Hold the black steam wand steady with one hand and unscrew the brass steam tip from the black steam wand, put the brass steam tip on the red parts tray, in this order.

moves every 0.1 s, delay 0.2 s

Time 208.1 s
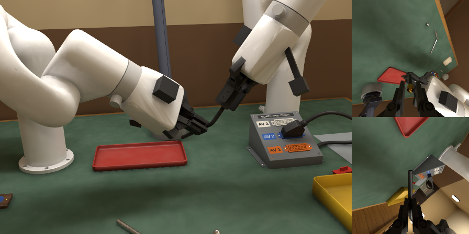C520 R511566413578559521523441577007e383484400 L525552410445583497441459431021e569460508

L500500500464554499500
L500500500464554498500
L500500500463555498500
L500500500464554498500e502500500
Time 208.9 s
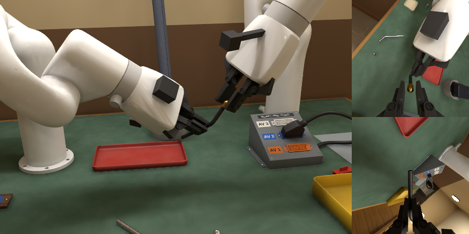C520 R511566413578559521523441577007e383484400 L525552410445583497456473586021e573459508

L500500500490514500500
L500500500498503500500
hold
hold
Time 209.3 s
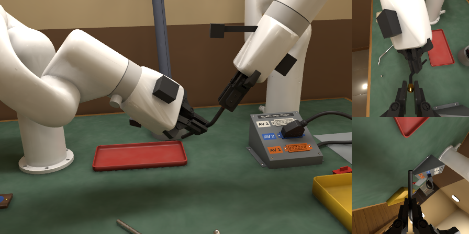C520 R511566413578559521523441577007e383484401 L525552410444583497502505600011e575459507

L500500500503496500500
L500500500514479501500
L500500500527460501500
L500500500534449502500
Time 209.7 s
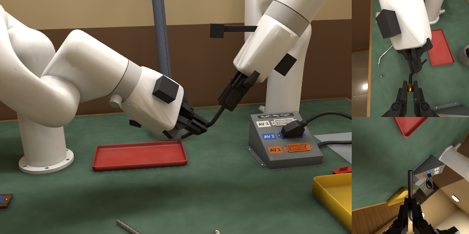C520 R511566413578559521523441577007e383484400 L525552410445583497501504600011e575459507

L500500500536446502500
L500500500537445502500
L500500500537446502500
L500500500537445502500
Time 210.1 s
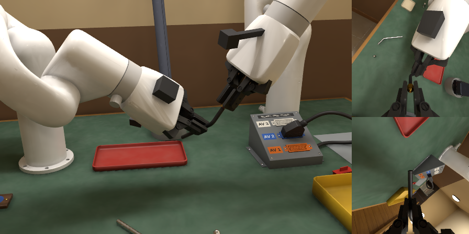C520 R511566413578559522524441577007e383484400 L525552410444583497444465576011e573459508

L500500500536446502500
L500500500536446501500
L500500500536446502500
L500500500536446502500
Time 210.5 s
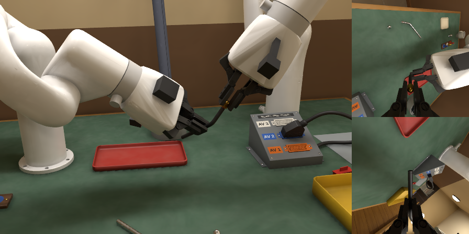C520 R511566413578559521524441577007e383484400 L525552410444583497417444496011e571459508

L500500500536446502500
L500500500536446501500e490501502
L500500500536445501500
L500500500537445502500
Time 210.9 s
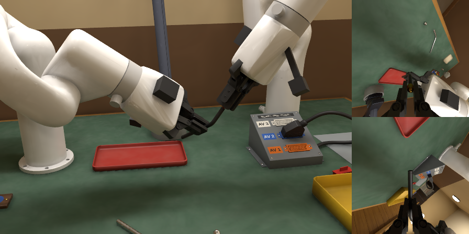C520 R511566413578559522524441577007e383484400 L525552410444583497452465420011e569460509

L500500500536446502500
L500500500536446502500
L500500500536446502500
L500500500537445502500
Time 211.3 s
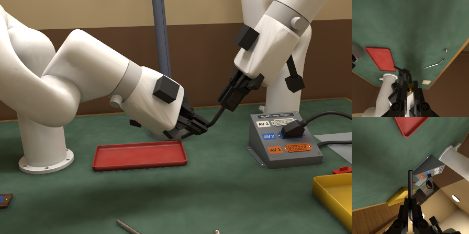C520 R511566413578559522524441577007e383484400 L525552410444583497523512404011e565460509

L501499500537445502500
L501498500536446502500
L501498500534449502500
L501499500523466501500
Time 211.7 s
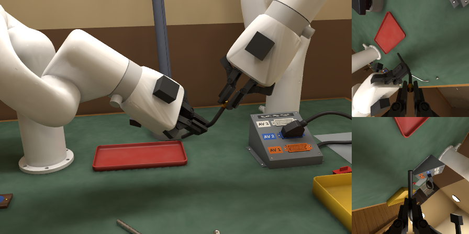C520 R511566413578559522523441577007e383484400 L525552410445583497577550460011e563461510

hold
hold
hold
L501499500500500500510
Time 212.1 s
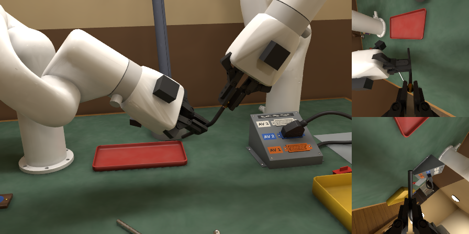C520 R511566413578559522523441577007e383484400 L525552410445583497582555517011e561461510

hold
hold
hold
L499500500498504500500
L499501500487521500500
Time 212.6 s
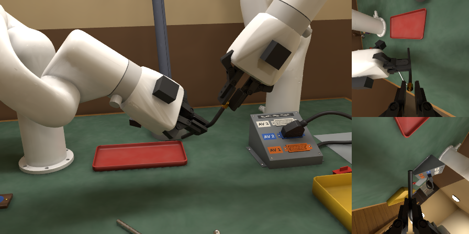C520 R511566413578559521523441577007e383484400 L525551410445583497582555518020e561461511

L498502500474540499500
L499502500465552498500
L499501500464554498500
L500500500464555499500
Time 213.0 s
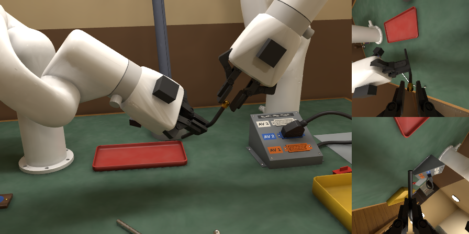C520 R511566413578559521523441577007e383484401 L525552410445583498583555486021e562461510

L500500500464554499500
L500500500464554499500
L500500501463555498500
L500500500463555498500e503500500
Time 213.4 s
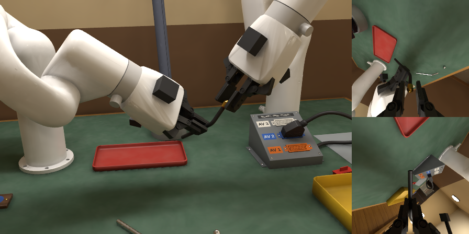C520 R511566413578559521523441577007e383484400 L525552409444583498544527414021e566460509

L500500500463555498500
L500500500464554498500
L500500500464554499500
L500500500464554499500
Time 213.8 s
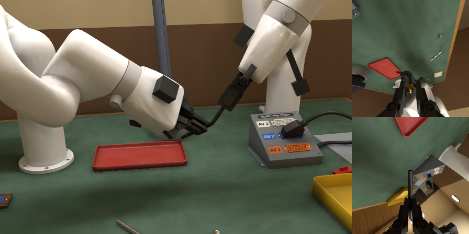C520 R511566413578559521523441577007e383484400 L525552410445583497472478407021e567460509

L501500500464554498500
L500499500464554498500
L500500500464554498500
L500500500464555499500
